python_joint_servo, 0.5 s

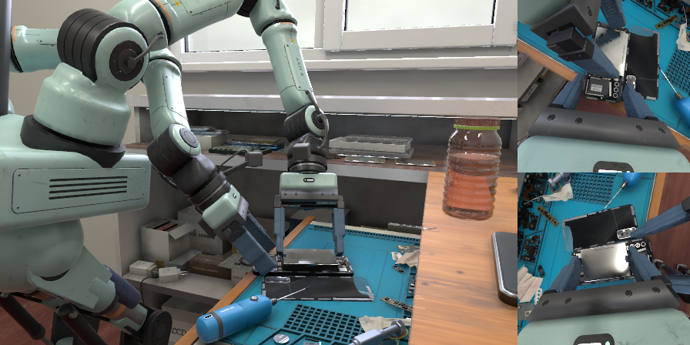R joints 7 45 -53 122 -13 19 -52, 31 -483 39, -53 -21 -82, -36 93 0, 85. L joints -54 92 33 93 46 -51 104, 7 -415 24, 24 -60 -76, -93 -37 0, 73. Torso joints 260. Camera -588 -654 290, 90 38 -20, 39 -92 1
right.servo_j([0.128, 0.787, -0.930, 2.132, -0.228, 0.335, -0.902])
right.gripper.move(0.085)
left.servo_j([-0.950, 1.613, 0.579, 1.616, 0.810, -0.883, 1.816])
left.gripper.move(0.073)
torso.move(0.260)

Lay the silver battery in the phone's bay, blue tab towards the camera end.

right.servo_j([0.140, 0.799, -0.915, 2.121, -0.228, 0.334, -0.905])
right.gripper.move(0.078)
left.gripper.move(0.065)
